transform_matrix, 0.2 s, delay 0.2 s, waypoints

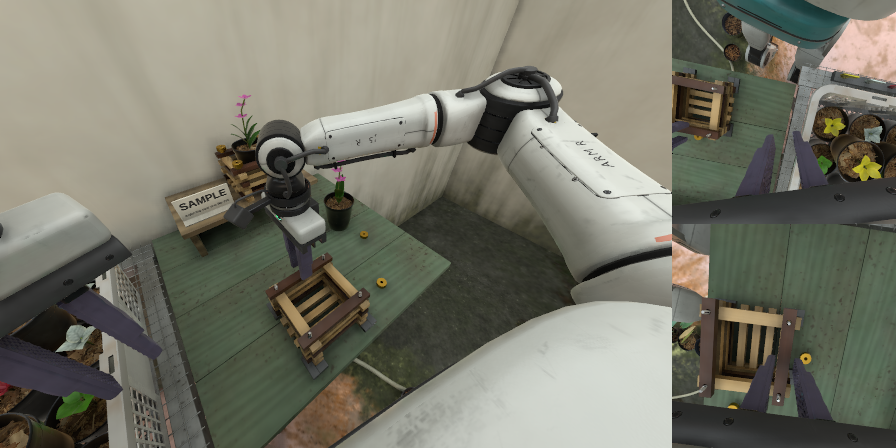R 431 -101 915, 0 0 -100, 98 20 0, 28. L 301 120 1047, 0 -1 -100, -54 84 0, 28. Base. Camera 144 -37 1304, 65 -33 -68, -45 -89 0
right matrix: -0.203 0.979 0.001 0.431 0.979 0.203 0.004 -0.101 0.004 0.002 -1.000 0.915; gripper: 0.028
left matrix: -0.842 -0.540 -0.001 0.301 -0.540 0.842 -0.006 0.120 0.005 -0.005 -1.000 1.047; gripper: 0.028
base: 0.000 0.000 0.000

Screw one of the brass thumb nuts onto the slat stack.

right matrix: 0.005 1.000 -0.001 0.462 1.000 -0.005 -0.003 -0.172 -0.003 -0.001 -1.000 0.930; gripper: 0.036
left matrix: -0.842 -0.540 -0.002 0.343 -0.540 0.842 -0.005 0.067 0.005 -0.003 -1.000 1.018; gripper: 0.036
